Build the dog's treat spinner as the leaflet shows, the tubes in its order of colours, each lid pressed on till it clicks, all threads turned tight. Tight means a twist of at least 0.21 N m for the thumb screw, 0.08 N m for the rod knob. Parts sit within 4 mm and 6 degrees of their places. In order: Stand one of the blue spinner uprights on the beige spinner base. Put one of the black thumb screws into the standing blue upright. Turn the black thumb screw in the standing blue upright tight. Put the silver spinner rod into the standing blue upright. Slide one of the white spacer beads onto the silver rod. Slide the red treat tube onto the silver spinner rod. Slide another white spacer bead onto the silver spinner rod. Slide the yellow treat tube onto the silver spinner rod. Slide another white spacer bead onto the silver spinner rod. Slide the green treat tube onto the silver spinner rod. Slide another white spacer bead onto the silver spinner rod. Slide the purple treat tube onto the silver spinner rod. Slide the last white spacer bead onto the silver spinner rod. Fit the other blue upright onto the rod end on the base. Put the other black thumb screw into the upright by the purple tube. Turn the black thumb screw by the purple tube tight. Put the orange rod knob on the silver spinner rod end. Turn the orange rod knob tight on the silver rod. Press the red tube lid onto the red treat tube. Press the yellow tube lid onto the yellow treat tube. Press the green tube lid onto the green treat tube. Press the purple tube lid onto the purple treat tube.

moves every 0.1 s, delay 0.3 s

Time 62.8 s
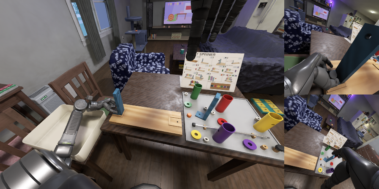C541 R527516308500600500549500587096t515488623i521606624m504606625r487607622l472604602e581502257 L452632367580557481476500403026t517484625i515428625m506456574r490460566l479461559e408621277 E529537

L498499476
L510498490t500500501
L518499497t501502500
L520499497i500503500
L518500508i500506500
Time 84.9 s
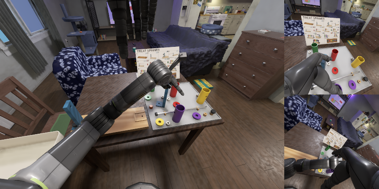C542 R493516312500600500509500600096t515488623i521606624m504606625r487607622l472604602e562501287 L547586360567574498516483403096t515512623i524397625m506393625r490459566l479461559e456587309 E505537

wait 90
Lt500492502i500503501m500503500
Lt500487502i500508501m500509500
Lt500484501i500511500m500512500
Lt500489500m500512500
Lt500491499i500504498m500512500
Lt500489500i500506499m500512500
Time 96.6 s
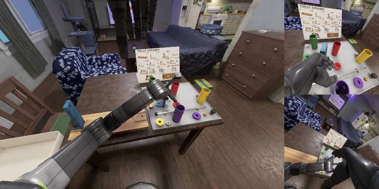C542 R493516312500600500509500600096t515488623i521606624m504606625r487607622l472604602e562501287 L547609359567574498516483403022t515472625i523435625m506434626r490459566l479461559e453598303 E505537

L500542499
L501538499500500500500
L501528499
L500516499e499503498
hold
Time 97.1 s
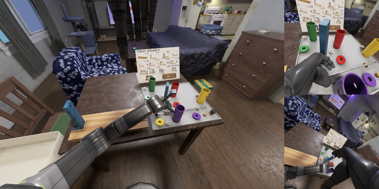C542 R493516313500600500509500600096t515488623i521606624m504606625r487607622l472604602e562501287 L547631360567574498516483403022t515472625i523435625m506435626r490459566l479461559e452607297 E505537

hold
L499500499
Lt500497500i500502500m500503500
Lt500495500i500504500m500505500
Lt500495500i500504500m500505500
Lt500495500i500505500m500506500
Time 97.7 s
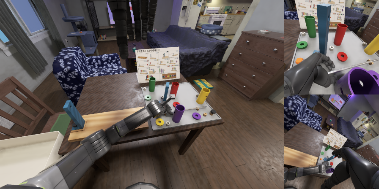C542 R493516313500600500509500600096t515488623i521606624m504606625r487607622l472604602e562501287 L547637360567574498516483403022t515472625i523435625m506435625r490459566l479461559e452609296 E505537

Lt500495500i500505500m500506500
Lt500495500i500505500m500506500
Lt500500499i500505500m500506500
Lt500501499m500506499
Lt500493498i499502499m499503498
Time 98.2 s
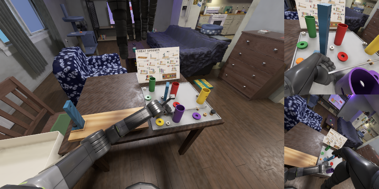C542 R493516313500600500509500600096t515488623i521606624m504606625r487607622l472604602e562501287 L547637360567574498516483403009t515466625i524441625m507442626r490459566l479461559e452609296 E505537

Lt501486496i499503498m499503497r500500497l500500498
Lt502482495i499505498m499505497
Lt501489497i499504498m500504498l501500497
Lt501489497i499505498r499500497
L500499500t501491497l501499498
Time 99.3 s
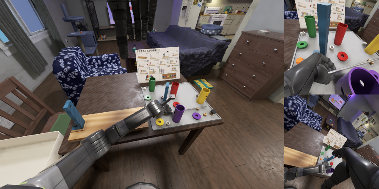C542 R493516313500600500509500600096t515488623i521606624m504606625r487607622l472604602e562501287 L547637360567574498516482403004t515463624i524443625m507445625r490460559l479460554e452609296 E505537

L500477499t501489496m499505497r500499499l500499499
L500487500t501487496i499506498
Lt501486495i499507498m499506497r499499499l500499499
Lr499499499
hold
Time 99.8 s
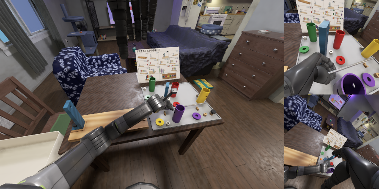C542 R493516313500600500509500600096t515488623i521606624m504606625r487607622l472604602e562501287 L547627360567575498516483403004t515463624i524443625m506446625r490458557l479459552e452606298 E505537

L500498498
hold
hold
hold
E502500
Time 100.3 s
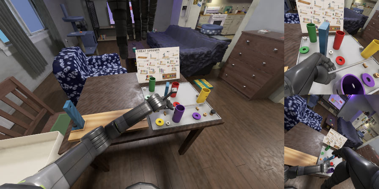C542 R493516313500600500509500600096t515488623i521606624m504606625r487607622l472604602e562501287 L547626360567574498516483403003t515463624i524444625m506446625r490457556l478458551e452606298 E505537

E518500
E547500
E582500
E609500
E621500
E614500
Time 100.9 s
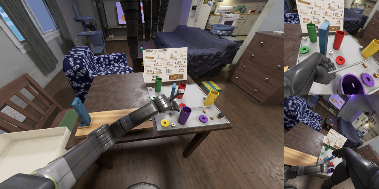C542 R502516313500600500519500598096t515488623i521606624m504606625r487607622l472604602e568501280 L560626354566574491506483402003t515463624i524444625m506446625r490457556l478458551e459606302 E511537

E589500
E553500
hold
hold
Li498508497m500505498
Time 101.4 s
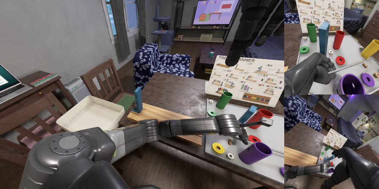C540 R545516299500600500569500573096t515488623i521606624m504606625r487607622l472604602e584502237 L617627303551574457453483413003t515463624i524444625m506446625r490457556l478458551e504606313 E543537

hold
hold
hold
L500485500
L500469500
L500451500e511480510
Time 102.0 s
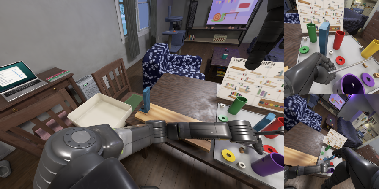C540 R549516297500600500572500569096t515488623i521606624m504606625r487607622l472604602e584502232 L620627297549574455449483416003t515463624i523444625m506446625r490457556l478458551e508606313 E546537

L499443499e514475511
L499437500e516471510
L499437499e517470507
L497436502
L494439505
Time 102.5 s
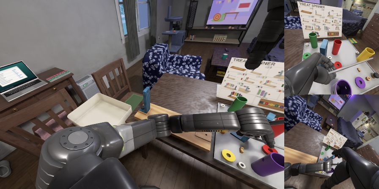C540 R549516297500600500572500569096t515488623i521606624m504606625r487607622l472604602e584502232 L620608297549574455449483416003t515463624i523444625m506446625r490457556l478458551e512600316 E546537

L484445516
L474457527
L465473537e475487532
L460486542e464491537
L458495545e458498534
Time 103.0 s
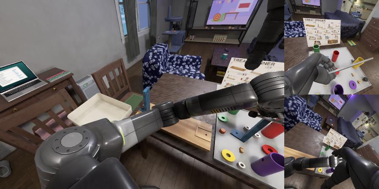C540 R549516297500600500572500569096t515488623i521606624m504606625r487607622l472604602e584502232 L616580301549575455449483416003t515463624i523444625m506446625r490457556l478458551e518586320 E546537

L457498545e458505527
L457498543e458506522
L456498541
L453496538
L449496534501501499500
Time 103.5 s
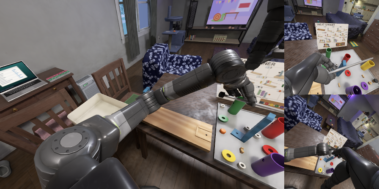C540 R549516297500600500572500569096t515488623i521606624m504606625r487607622l472604602e584502232 L597575322549574455449483416003t515463624i523444625m506446625r490457556l478458551e502583335 E546537

L447493529502501498500
L445491524502501498500t500486495m500504498
L443489520502501498500
L442489517502501498500
L442489516503501497500
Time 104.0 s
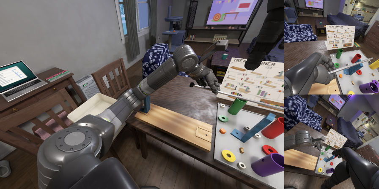C540 R549516297500600500572500569096t515488623i521606624m504606625r487607622l472604602e584502232 L573573340550574456448485416003t515463624i523444625m506446625r490457556l478458551e479586343 E546537

L442489516503501497500
L442488517502502497500
L442489517502502498500
L442489517502501498500
L441491516503501498500
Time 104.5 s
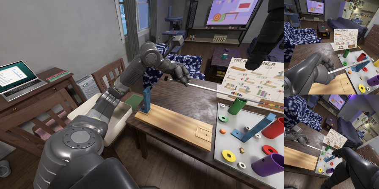C540 R549516297500600500572500569096t515488623i521606624m504606625r487607622l472604602e585502232 L545568350553574458446491416003t515463624i523444625m506446625r490457556l478458551e452586345 E546537

L441494516503501497500
L443500516503501497500e470517476
L443507516502501498500e485530476
L443514517502501498500
L444519517502502498500
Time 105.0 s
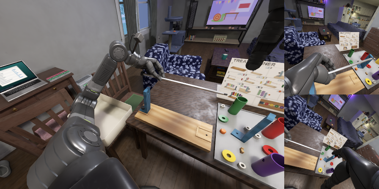C540 R550516297500600500572500569096t515488623i521606624m504606625r487607622l472604602e585502232 L516564359556573461444498417003t515463624i523444625m506446625r490457556l478458551e425584337 E546537

L445523516502502498500
L445525516502501498500
L446525516502501498500
L446525515501501498500e490511481
L446526515501501498500e485504482
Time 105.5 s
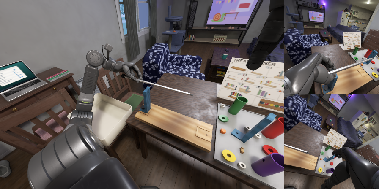C540 R550516296500600500572500569096t515488623i521606624m504606625r487607622l472604602e585502232 L488572367558572463443504418003t514463624i523444625m506446625r490457556l478458551e420598325 E546537

L446526516502501498500e485501485
L447525516502501498500e482495487
L448523519502501498500e484490493
L449522523502501498500e488486501
L454518532502501498500
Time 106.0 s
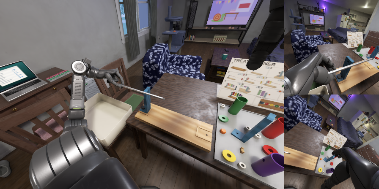C540 R550516296500600500572500569096t515488623i521606624m504606625r487607622l472604602e585502232 L461584376561571465442510419003t514463624i523444625m506446625r490457556l478458551e415604316 E546537

L462515539
L475508544501500500500
L485504545
L493500541
L500499531
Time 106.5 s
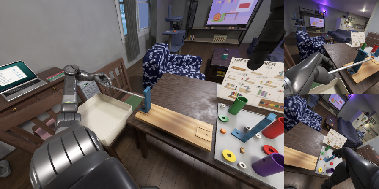C540 R550516296500600500572500569096t515488623i521606624m504606625r487607622l472604602e586502231 L439594391563569465441514421003t514463624i523444625m506446625r490457556l478458551e410595319 E546537

L504498520
L504498510
hold
hold
hold
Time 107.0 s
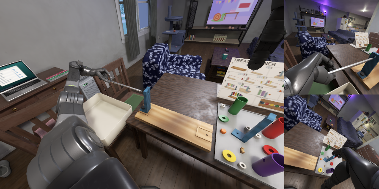C540 R550516296500600500572500569096t515488623i521606624m504606625r487607622l472604602e586502231 L436595407563570465441514421003t514463624i523444625m506446625r490457556l478458551e414576333 E546537

hold
hold
L502498497
L503498496
hold
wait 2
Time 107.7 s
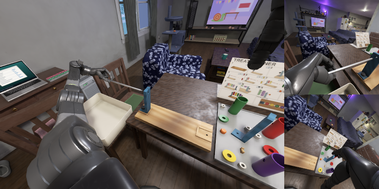C540 R550516296500600500572500569096t515488623i521606624m504606625r487607622l472604602e586502231 L437595407563570466441514420003t514463624i523444625m506446625r490457556l478458551e415575334 E546537

hold
Li498509496
hold
hold
L505498495
L509498493
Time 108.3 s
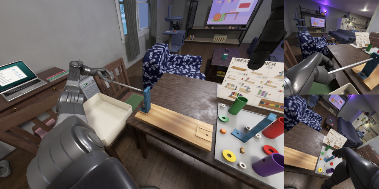C540 R550516296500600500572500569096t515488623i521606624m504606625r487607622l472604602e586502231 L437595407563570466441514420003t514463624i523444625m506446625r490457556l478458551e415576333 E546537

L510498491500501499500
L509497492
L509498493
L509498494
L508499494
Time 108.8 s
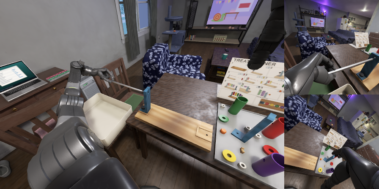C540 R550516296500600500572500569096t515488623i521606624m504606625r487607622l472604602e586502231 L440594405563570466441515421003t514463624i523445625m506446625r490457556l478458551e414579331 E546537

L507498494
Lt504486496i499506498
L505498495
hold
Lt507485495
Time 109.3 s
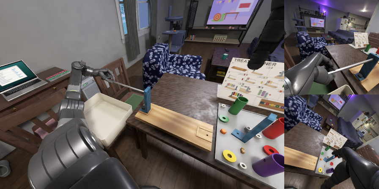C540 R550516296500600500572500569096t515488623i521606624m504606625r487607622l472604602e586502231 L443594403563570466441515421003t511464624i522446624m506446625r490457556l478458551e414583329 E546537

hold
hold
hold
L501499499
L498499501
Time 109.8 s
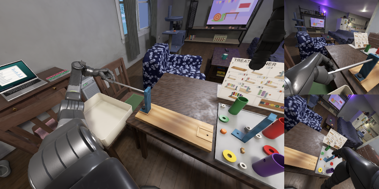C540 R550516296500600500572500569096t515488623i521606624m504606625r487607622l472604602e586502231 L443594403563569466441515421003t512464624i522446624m506446625r490457556l478458551e414584328 E546537

L495499503
L493499504
L494499503499499500500
L497499502
hold
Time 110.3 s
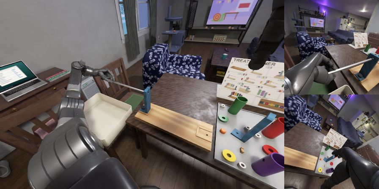C540 R550516296500600500572500569096t515488623i521606624m504606625r487607622l472604602e586502231 L441594404563569465441515421003t514463624i523445625m506446625r490457556l478458551e413582330 E546537

hold
hold
hold
hold
hold
hold
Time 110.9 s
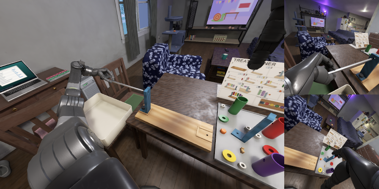C540 R550516296500600500572500569096t515488623i521606624m504606625r487607622l472604602e586502231 L440594405563569465441514420003t514463624i523445625m506446625r490457556l478458551e414580331 E546537

hold
L498497499500500499500
L495496500500501498500
hold
L498497499
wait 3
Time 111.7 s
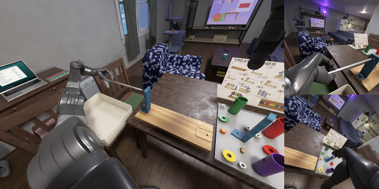C540 R550516296500600500572500569096t515488623i521606624m504606625r487607622l472604602e586502231 L439594406564568465441515421003t514463624i523445625m506446625r490457556l478458551e414578332 E546537

Lt505485495m500506497
hold
hold
L504499496
L507499494500501501500
L509499494
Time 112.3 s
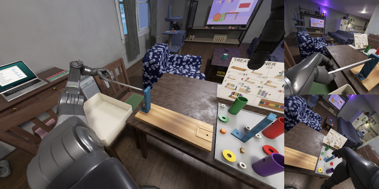C540 R550516296500600500572500569096t515488623i521606624m504606625r487607622l472604602e586502231 L438594406564568465441515421003t514463624i523445625m507446625r490457556l478458551e414577332 E546537

L508498494
L507498494e497505495
L507498494e497505495
hold
hold
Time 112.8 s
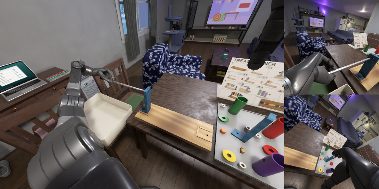C540 R550516296500600500572500569096t515488623i521606624m504606625r487607622l472604602e586502231 L441594404563569464440514421003t515463624i523445625m507446625r490457556l478458551e414580331 E546537

hold
hold
hold
hold
hold
L498499500
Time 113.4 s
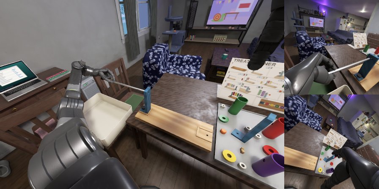C540 R550516296500600500572500569096t515488623i521606624m504606625r487607622l472604602e586502231 L443594403563568464440514421003t515464624i523445625m507446625r490457556l478458551e413582329 E546537

L494499502
L492498504
L492498504
L494498503500502499500
L497499501499503498500
Lt502485495m499505497
hold
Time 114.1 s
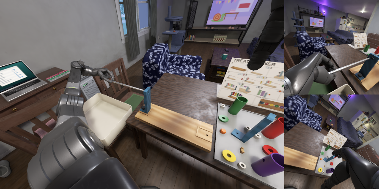C540 R550516296500600500572500569096t515488623i521606624m504606625r487607622l472604602e586502231 L440594405563568464440514421003t515463624i523445625m507446625r490457556l478458551e414578332 E546537

L501498498
hold
hold
hold
hold
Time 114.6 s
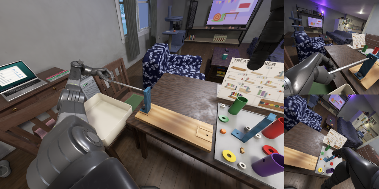C540 R550516296500600500572500569096t515488623i521606624m504606625r487607622l472604602e586502231 L439594406564567462438515423003t515463624i523445625m506446625r490457556l478458551e416574334 E546537

L501498497501501500500
L500498496501502500500
hold
L501498497
hold
hold
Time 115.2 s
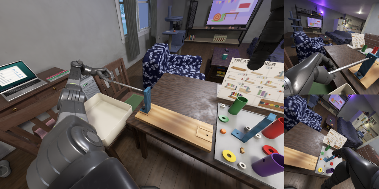C540 R550516296500600500572500569096t515488623i521606624m504606625r487607622l472604602e586502231 L438594406563567461437515424003t515463624i523445625m506446625r490457556l478458551e416574335 E546537

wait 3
L504498496499500499500
L508499495
L510499494
L509499493
L508498493
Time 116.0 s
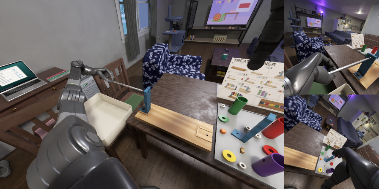C540 R550516296500600500572500569096t515488623i521606624m504606625r487607622l472604602e586502231 L439593405563567461437515424003t515463624i523445625m506446625r490457556l478458551e416574335 E546537

L507498494
L505498496
hold
hold
hold
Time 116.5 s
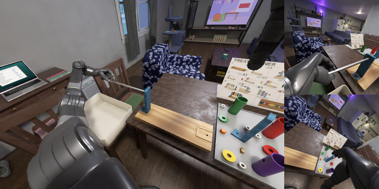C540 R550516296500600500572500569096t515488623i521606624m504606625r487607622l472604602e586502231 L443594403563567461437515424003t515463624i523445625m506446625r490457556l478458551e415579332 E546537

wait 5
L500498498
hold
hold
hold
L504499497
L508499494t501486495i500506498
L511500492
L515499490499500499500
L522499487e497516490
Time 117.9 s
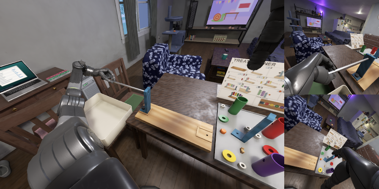C540 R550516296500600500572500569096t515488623i521606624m504606625r487607622l472604602e586502231 L443593403563567461437515424003t515463624i523445625m506446625r490457556l478458551e414580331 E546537

L529499482e498522487
L534499478e499525485
L537498477
L538498476
L538498476
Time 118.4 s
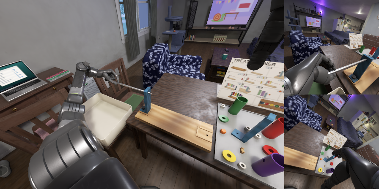C540 R550516296500600500572500569096t515488623i521606624m504606625r487607622l472604602e586502231 L452594398563566460437514424003t514463624i524445625m506446625r490457556l478458551e413588326 E546537

L537499477
L535499479t503486495
L527498484
L516498489
L507498495
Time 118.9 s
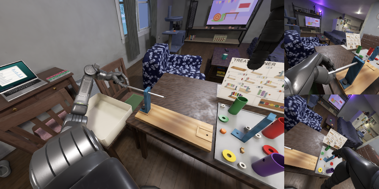C540 R550516296500600500572500569096t515488623i521606624m504606625r487607622l472604602e585502231 L470594386563566460437515424003t514463624i524445625m506446625r490457556l478458551e415600319 E546537

hold
hold
hold
hold
hold
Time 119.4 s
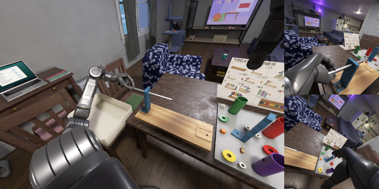C540 R550516296500600500572500569096t515488623i521606624m504606625r487607622l472604602e585502231 L478594382564566460437515424003t514463624i524445625m506446625r490457556l478458551e416603317 E546537

hold
hold
hold
L500499500
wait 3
L501499499500500500500t502493498i499503499m500503499
Lt500501500i500501500m500501500
Li500499500m500499500
L500498499t500501500i500498500m500498500
Lt500501500i500497500m500497500
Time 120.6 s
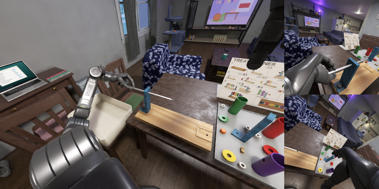C540 R550516296500600500572500569096t515488623i521606624m504606625r487607622l472604602e585502231 L478594382564566460437515424003t514464624i524445625m506446625r490457556l478458551e416603317 E546537

Lt500502500i500497500m500497500
Lt500508499i500491500m500490499r500500503l501502502
Lt501507500i500491501m500490500r500501504l500501503
Lr500502507l501502505
Ll500501504
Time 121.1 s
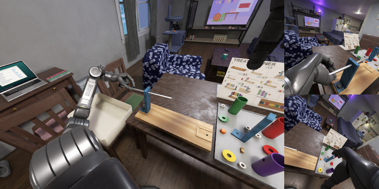C540 R550516296500600500572500569096t515488623i521606624m504606625r487607622l472604602e585502231 L478594382564566460437515424010t514467625i524442625m506442626r490457556l478458551e416603317 E546537

Lt500501500i500499500r500500504
Lr500500502l500500502
Lr500500502
Ll500500502
Lr500500502
Ll501500501
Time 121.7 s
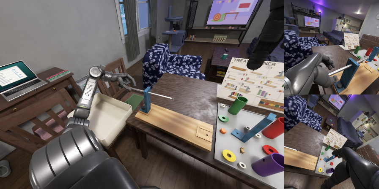C540 R550516296500600500572500569096t515488623i521606624m504606625r487607622l472604602e585502232 L478594382564566460437515424026t515474624i524433626m506433626r490459564l478460558e416603317 E546537

hold
Ll501501501
Rr500499500
Ri501500500m501500500r500480501l501492504
Ri502500500m502500500r501448487l503463506
Ri502500500r502438457l507439486
Rr502459447l506447460
Rl504474456
Rr501499488l500497474
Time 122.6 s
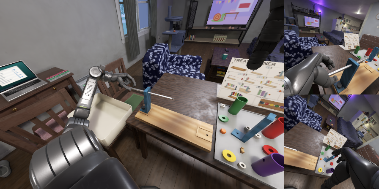C540 R550516296500600500572500569096t515488623i522605624m505606625r488567616l474579609e585502232 L478594382564566460437515424026t515474624i524433626m506433626r490459566l479461560e416603317 E546537

Rr500500498l500500492
R500501500t500502501i500494501m500497500r500500497l501501495 L500497499
R498509507502499502500t500508501i500489501m500492500e500499499 L499487498501501502500
R495519515504498504500t500511501i501486501m500488500e501498496 L496475496502501504500
R492530523505496507500t500512501i501488500m500488500l500500499e502497494 L490470492505501509500
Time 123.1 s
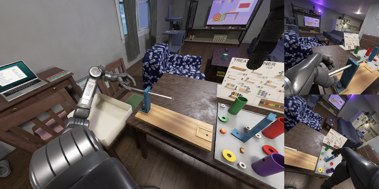C540 R550516296500600500572500569096t515488623i523605624m506606625r490540570l478539563e585502232 L478594382564566460437515424026t515474624i524433626m506433626r490459566l479461560e416603317 E546537

R489537529506496509500t500512500i500489500m500488500e504504501 L483473487507502514500
R488541532507495510500t500512500i500489500m500488500e507515510 L479478485508503517500
R487542533508495510500t500512500i500488500m500488500 L478482485508503518500
R488542533508495509500t500512500i500488500m500488500 L479484485508503517500
R488541533508496509500t500511500i500488500m500488500 L480484485508503517500
